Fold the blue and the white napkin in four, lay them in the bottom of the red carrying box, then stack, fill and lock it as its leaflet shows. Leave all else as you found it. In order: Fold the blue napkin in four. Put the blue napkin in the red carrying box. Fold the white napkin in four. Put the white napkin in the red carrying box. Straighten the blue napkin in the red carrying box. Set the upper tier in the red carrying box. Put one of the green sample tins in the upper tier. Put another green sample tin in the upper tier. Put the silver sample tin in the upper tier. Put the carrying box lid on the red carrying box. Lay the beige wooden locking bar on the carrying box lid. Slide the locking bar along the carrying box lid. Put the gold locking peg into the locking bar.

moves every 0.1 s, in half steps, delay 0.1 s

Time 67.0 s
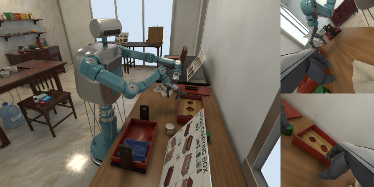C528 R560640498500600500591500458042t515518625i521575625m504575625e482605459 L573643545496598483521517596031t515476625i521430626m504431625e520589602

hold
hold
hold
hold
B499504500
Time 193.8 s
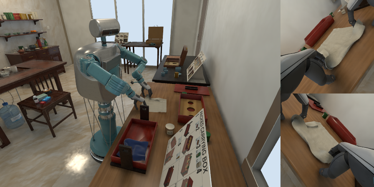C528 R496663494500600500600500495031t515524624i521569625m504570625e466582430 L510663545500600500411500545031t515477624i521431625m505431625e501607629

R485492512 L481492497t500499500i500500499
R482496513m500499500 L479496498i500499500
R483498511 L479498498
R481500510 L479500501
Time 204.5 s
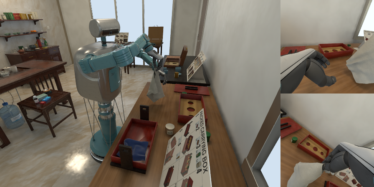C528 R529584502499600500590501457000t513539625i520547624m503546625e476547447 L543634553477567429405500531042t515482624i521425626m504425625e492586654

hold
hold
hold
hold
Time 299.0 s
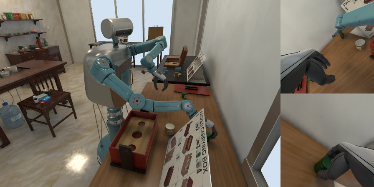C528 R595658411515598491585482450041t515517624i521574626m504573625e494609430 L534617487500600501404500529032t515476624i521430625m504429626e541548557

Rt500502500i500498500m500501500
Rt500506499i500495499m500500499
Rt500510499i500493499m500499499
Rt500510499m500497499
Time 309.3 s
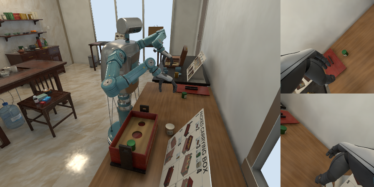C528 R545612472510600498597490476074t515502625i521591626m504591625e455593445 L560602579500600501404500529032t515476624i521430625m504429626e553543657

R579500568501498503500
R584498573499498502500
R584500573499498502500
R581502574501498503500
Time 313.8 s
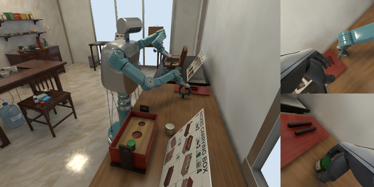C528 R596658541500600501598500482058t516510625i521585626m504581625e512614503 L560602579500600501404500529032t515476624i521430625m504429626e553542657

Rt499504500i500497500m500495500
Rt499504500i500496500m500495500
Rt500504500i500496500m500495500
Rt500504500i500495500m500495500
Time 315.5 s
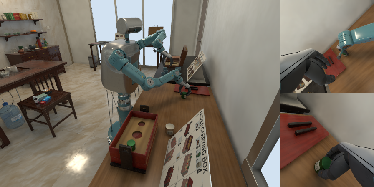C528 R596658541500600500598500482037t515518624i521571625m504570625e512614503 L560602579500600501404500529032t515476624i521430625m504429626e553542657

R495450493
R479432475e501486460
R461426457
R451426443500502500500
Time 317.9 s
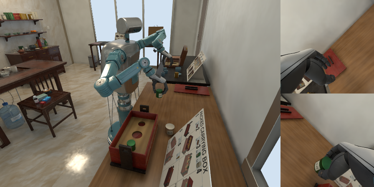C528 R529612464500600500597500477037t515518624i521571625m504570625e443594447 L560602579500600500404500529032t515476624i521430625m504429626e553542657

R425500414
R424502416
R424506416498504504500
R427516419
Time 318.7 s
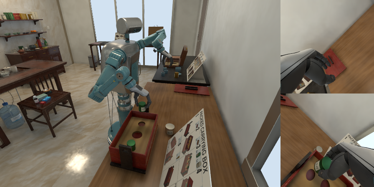C528 R500619432500600500597500474037t515518624i521571625m504570625e426613463 L560602579500600500404500529032t515476624i521430625m504429626e553542657

R500578500499502502500
R499554502
R500526500
R500508500
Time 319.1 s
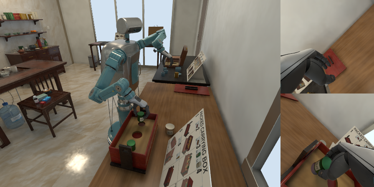C528 R499634431500600500596500473037t515518624i521571625m504570625e423619470 L560602579500600501404500529032t515476624i521430625m504429626e553542657

hold
hold
R504512500
R509526500499500502500
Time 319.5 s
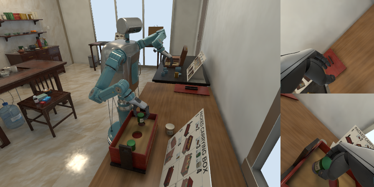C528 R499636430500600500596500473037t515518624i521571625m504570625e423619471 L560602579500600501404500529032t515476624i521430625m504429626e553542657

R507530499
R503526499
R500522500
R500520500
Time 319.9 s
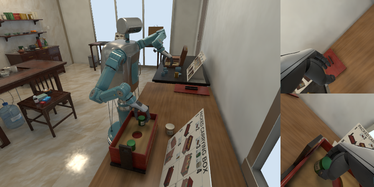C528 R500642430499600500596501473037t515518624i521571625m504570625e423621472 L560602579500600501404500529032t515476624i521430625m504429626e553542657

R500514500
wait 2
Rt501509499i499494499
Rt500503500i500498500m500499500
Rt500499500i500501500m500501500
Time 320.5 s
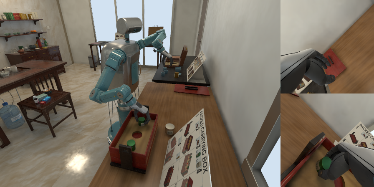C528 R500644430499600500596501473037t515518624i521571625m504570625e423622473 L560602579500600501404500529032t515476624i521430625m504429626e553542657

Rt500499500i500501500m500502500
Rt500498500i500502500m500502500
Rt500498500i500502500m500503500
Rt500495500i500506500m500507500
Rt500490500i500511500m500513500
Rt500486500i500515500m500517500
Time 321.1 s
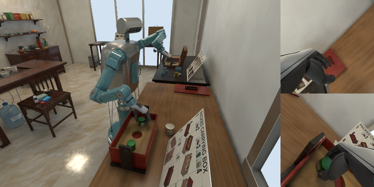C528 R500644430499600500596501473046t515514625i521576625m504575625e423622473 L560602579500600501404500529032t515476624i521430625m504429626e553542657

Rt500484500i500517500m500518500
Ri500514500m500513500
hold
Rm500503500
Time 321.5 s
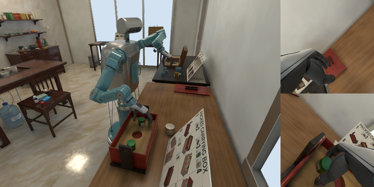C528 R500644430499600500596501473084t515497625i521596626m504595625e423622473 L560602579500600501404500529032t515476624i521430625m504429626e553542657

hold
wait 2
R500496500
R500480500
R503458499
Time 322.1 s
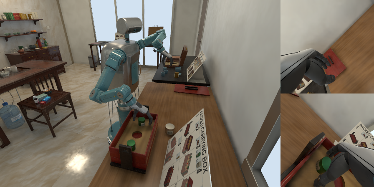C528 R500644430499600500596501473088t515495625i521599626m504598625e423622473 L560602579500600501404500529032t515476624i521430625m504429626e553542657

R516438499499496502500
R535430498500492500500
R564444495500486500500
R585464492500482500500
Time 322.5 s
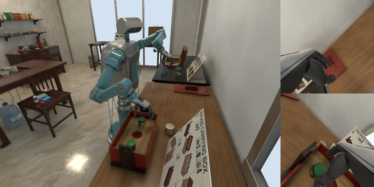C528 R503632430499600499597501476088t515495625i521599626m504598625e426617466 L560602579500600501404500529032t515476624i521430625m504429626e553542657

R597480492500480500500
R599492493501480498500
R599500491501478498500
R597508492501478498500e580476472
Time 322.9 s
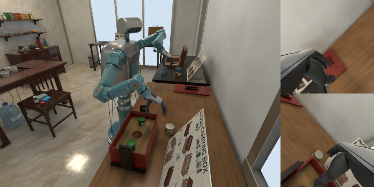C528 R522627429498600499599502489088t515495625i521599626m504598625e439607454 L560602579500600501404500529032t515476624i521430625m504429626e553542657

R588530492499476497500
R575554494499474497500
R545574496499476497500
R518584500501480498500
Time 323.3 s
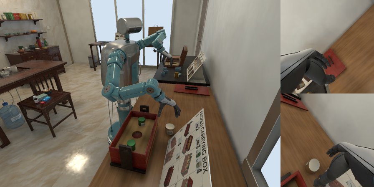C528 R540632427498600499600502507088t515495625i521599626m504598625e455604450 L560602579500600501404500529032t515476624i521430625m504429626e553543657

R504572502501488498500
R499552502
R499528502
hold
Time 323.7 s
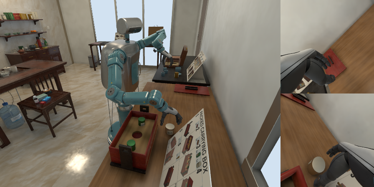C528 R543647427499600500599501516088t515495625i521599626m504598625e458609453 L560602579500600501404500529032t515476624i521430625m504429626e553543657

hold
hold
R505518507500498500500
R510536514
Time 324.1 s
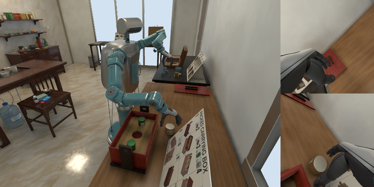C528 R543648427500600500599500516088t515495625i521599626m504598625e457610453 L560602579500600501404500529032t515476624i521430625m504429626e553543657

R507546513
R502542505501500498500
R500526500
hold
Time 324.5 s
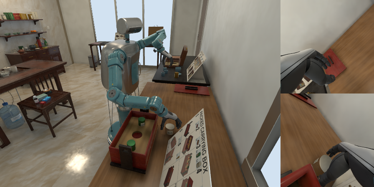C528 R544657429500600500599500517088t515495625i521599626m504598625e458613456 L560602579500600501404500529032t515476624i521430625m504429626e553543657

R500500500
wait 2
Rt500504500i500496500m500495500
hold
Rt500504500i500496500m500495500
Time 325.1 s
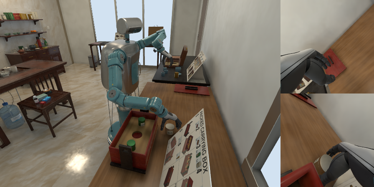C528 R544657429500600500599500517086t515496625i521597626m504597625e458613456 L560602579500600501404500529032t515476624i521430625m504429626e553543657

Rt500503500i500496500m500495500
Rt500503500m500495500
Rt500503500i500497500m500495500
Rt500503500i500496500m500495500
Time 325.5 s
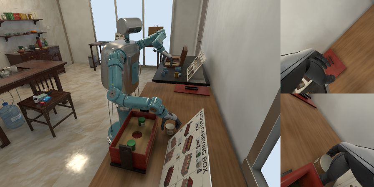C528 R544657429500600500599500517075t515501625i521592626m504590625e458613456 L560602579500600501404500529032t515476624i521430625m504429626e553543657

Rt500503500m500495500
Rt500503500i500496500m500495500
Rt500503500i500496500m500495500
Rt500503500m500495500
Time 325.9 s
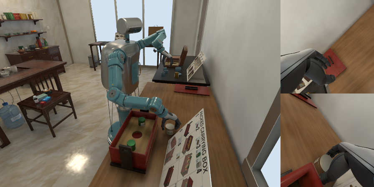C528 R544657429500600500599500517066t515505625i521588626m504584625e458613456 L560602579500600501404500529032t515476624i521430625m504429626e553543657

Rt500503500i500496500m500495500
Rt500503500i500496500m500495500
Rt500503500i500496500m500495500
Rt500503500i500496500m500495500
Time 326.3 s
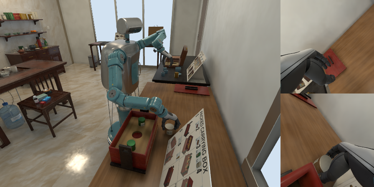C528 R544657429500600500599500517057t515508625i521583626m504578625e458613456 L560602579500600501404500529032t515476624i521430625m504429626e553543657

Rt500499500i500495500m501500500
Ri500495500m500501500
Ri500495500
Ri500499500m500499500
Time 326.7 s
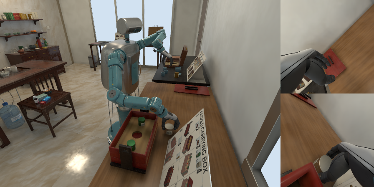C528 R544657429500600500599500517055t515507625i521577626m504577626e458613456 L560602579500600501404500529032t515476624i521430625m504429626e553543657

Rt500505500i500498499m500497499
Rt500510500i500495499m500496499
Rt500512499i500494499m500496499
Ri500494499
Rt501511499i500492499m500495499
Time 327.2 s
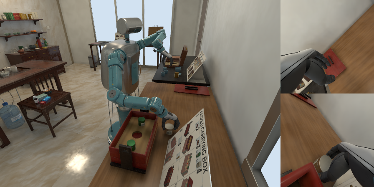C528 R544657429500600500599500517052t515509625i521576625m504576625e458613456 L560602579500600501404500529032t515476624i521430625m504429626e553543657

hold
hold
R500478500i499493499
R498452499
R493422496500502500500
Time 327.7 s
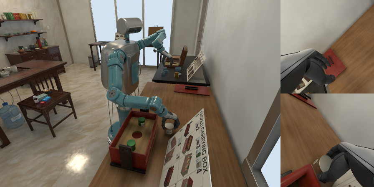C528 R544655429500600500599500517051t515509624i521576625m504575625e458613456 L560602579500600501404500529032t515476624i521430625m504429626e553543657

R485406494500504500500
R478398491500506500500
R469402486500506500500
R452414480500506500500
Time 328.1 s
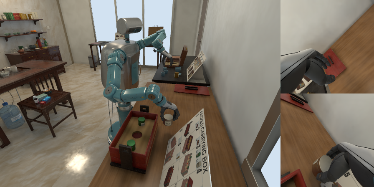C528 R540635427501600500599500514051t515509624i521576625m504575625e455606451 L560602579500600501404500529032t515476624i521430625m504429626e553543657

R433432472502508501500
R416458465502508501500
R408480461500506500500e445504510
R402496458499506502500
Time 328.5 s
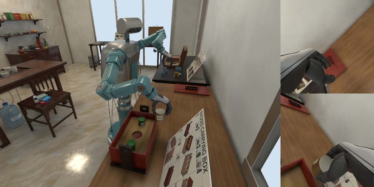C528 R525623421501600500600499508051t515509624i521576625m504575625e445600448 L560602579500600500404500529032t515476624i521430625m504429626e553543657

R401504457499506502500
R402512458499506502500
R404520459501508503500
R414534462501506503500
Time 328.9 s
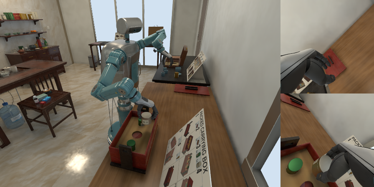C528 R505624412501600500600499504051t515509624i521576625m504575625e435604453 L560602579500600500404500529032t515476624i521430625m504429626e553543657

R428548469500504500500
R457554482
R483548493499502502500
R498528499
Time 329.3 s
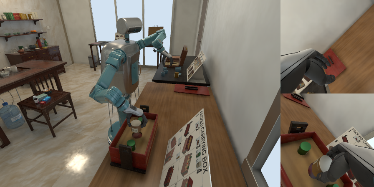C528 R492633407501600500600499501051t515509624i521576625m504575625e430609458 L560602579500600500404500529032t515476624i521430625m504429626e553543657

hold
hold
hold
R505514498
R510528498499500502500
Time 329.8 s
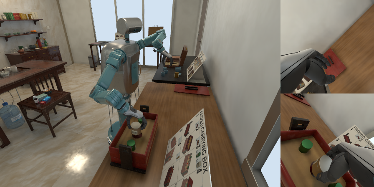C528 R492635407500600500600500501051t515509624i521576625m504575625e430610458 L560602579500600501404500529032t515476624i521430625m504429626e553543657

R507530499
R504526502
R502522501
R500522500
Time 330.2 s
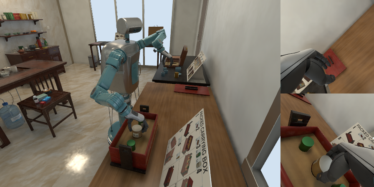C528 R494641407499600499600501501051t515509624i521576625m504575625e431611459 L560602579500600501404500529032t515476624i521430625m504429626e553543657

hold
R500504500
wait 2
Rt500506500i500497500m500498500
Rt500501500i500499500m500499500
Rt500499500i500501500m500501500
Rt500499500i500502500m500502500
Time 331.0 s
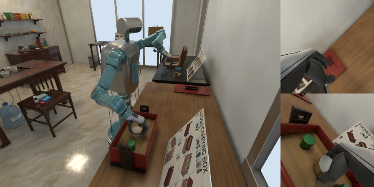C528 R494644407499600499600501501053t515507624i521576625m504575625e431612460 L560602579500600501404500529032t515476624i521430625m504429626e553543657

Rt500498500i500502500m500503500
Rt500497500i500503500m500503500
Rt500493500i500511500m500512500
R500500500i500512500m500513500
Rt500498500i500509500
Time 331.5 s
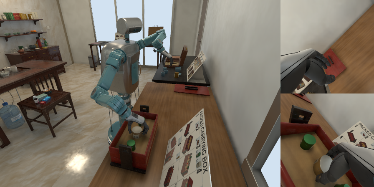C528 R494644407499600499600501501063t515503624i521582625m503581625e431612460 L560602579500600501404500529032t515476624i521430625m504429626e553543657

Rt500502500
Rm501501500
hold
R500488500
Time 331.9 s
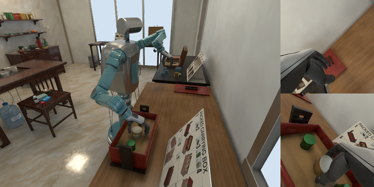C528 R494644407499600499600501501073t515502624i521590626m504591625e431612460 L560602579500600501404500529032t515476624i521430625m504429626e553543657

R500468500
R500442500
R500424500
R500422500
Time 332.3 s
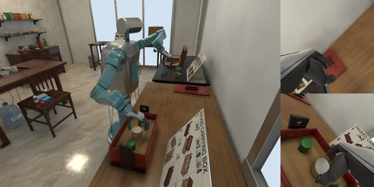C528 R494635407499600499600501501073t515503624i521590626m504591625e431610458 L560602579500600501404500529032t515476624i521430625m504429626e553543657

R500438500
R500460500
hold
R500496500
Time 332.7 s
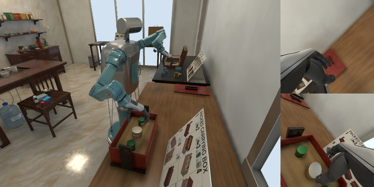C528 R494624407499600499600501501073t515503624i521590626m504591625e431605455 L560602579500600501404500529032t515476624i521430625m504429626e553543657

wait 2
B500500497
B500500487
B500500472
B500500458
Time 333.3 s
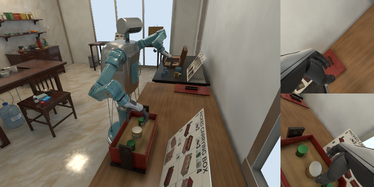C528 R491624406499600499600501499073t515503624i521590626m504591625e429605455 L560602577500600500405500530032t515476624i521430625m504429626e555543655

B500499447
B500500438
B500500432
R500500500 B500500429
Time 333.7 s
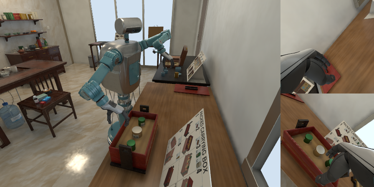C528 R463624402499600499599501483073t515503624i521590626m504591625e410605460 L558602560500600501411500545032t515476624i521430625m504429626e565543638

B500500430
B500500433
B500500439
B500500448
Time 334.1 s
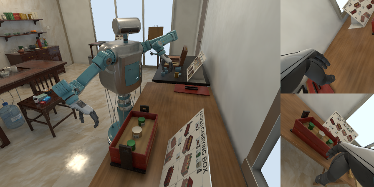C528 R425624404499600500593500463073t515503624i521590626m504591625e385605472 L551602538500600501422499563032t515476624i521430625m504429626e575542613

B500500459
B500500472
B500500487
hold
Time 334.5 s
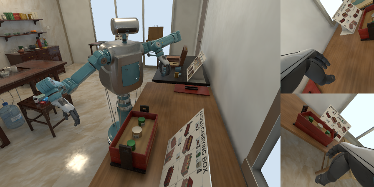C528 R402624409499600500587500451073t515503624i521590626m504591625e372605482 L545602525500600501431500573032t515476624i521430625m504429626e578542596

hold
L520510506500506500500t500504500i500496500m500497499 B500500499
L540520514500514500500t500510500i500491500m500491499
L565530523500522500500t500514500i500486500m500486500
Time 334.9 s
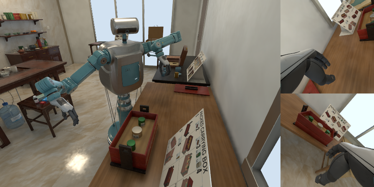C528 R401624409499600500587501450073t515503624i521590626m504591625e371605482 L546603525500600501433500574033t515477624i521429625m504429626e579543597

L581536526500526500500t500517500i500484500m500484500
L589540528500528500500t500517500i500484500m500484500
L591542529500530500500
L590542531498530499500e490536588
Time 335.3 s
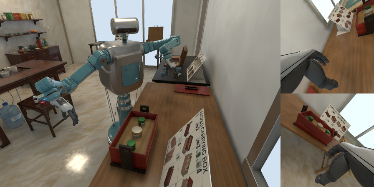C528 R401624410499600500587501450073t515503624i521590626m504591625e371605482 L562610530500600501447499585071t515496625i521410625m504410625e582554616

L592542532498530499500
L590542536500530500500
L586544538500532500500
L583544543500532500500
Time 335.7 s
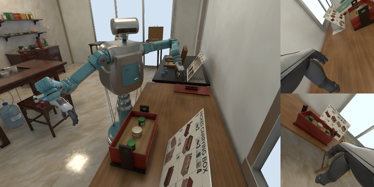C528 R401624409499600500587501450073t515503624i521590626m504591625e371605482 L581619537500600500467499594082t515502624i521405625m504405625e580561632

L581546549499532497500
L577546556499532497500
L572546560501532498500
L569546563500532500500
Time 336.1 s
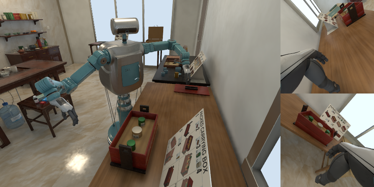C528 R401624409499600500587501450073t515503624i521590626m504591625e371605482 L598628547500600500489500599082t515502624i521405625m504405625e578566639

L565546566500532500500
L564544567501530498500e505514491
L564544567501530498500e507512481
L561546565501530498500e509514473
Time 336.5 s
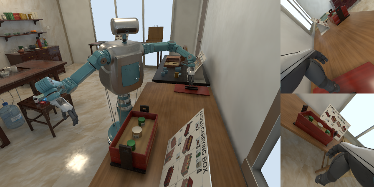C528 R401624410499600500587501450073t515503624i521590626m504591625e371605482 L612638561499600500511500599082t515502624i521405625m504405625e577570639

L554546560498528499500
L539544543500520500500
L522538523501510498500
L508522506
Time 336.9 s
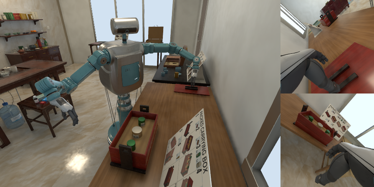C528 R401624410499600500587501450073t515503624i521590626m504591625e371605482 L623648573499600500529501596082t515502624i521405625m504405625e580574633

hold
L500500500
hold
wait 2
L502518510
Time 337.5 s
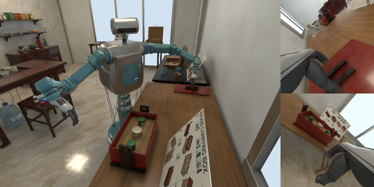C528 R401624409499600500587501450073t515503624i521590626m504591625e371605482 L624650574500600500530500595082t515502624i521405625m504405625e580575632

L501534519500498500500
L501544516
L501540507
L500526500
